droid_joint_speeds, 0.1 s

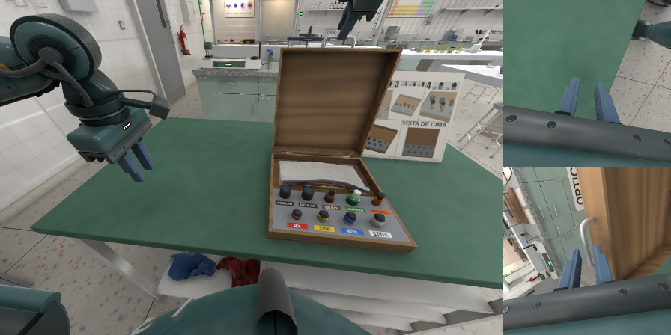R joints 125 15 -99 44 -89 76 -61, 687 -169 1176, 70 -1 -71, -71 0 -70, 19. L joints 115 65 -89 125 -72 102 150, 352 258 954, 9 1 -100, -100 2 -9, 24. Torso joints 245. Base. Head 6 40. Camera 114 8 1182, 76 7 -64, 10 -100 0

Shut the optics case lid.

[-0.05, 0.00, -0.01, -0.03, -0.01, -0.05, -0.02, 0.83, 0.00, 0.00, 0.00, 0.00, 0.00, 0.00, 0.00, 0.78, 0.000, 0.000, 0.000, 0.00, 0.00, 0.00]
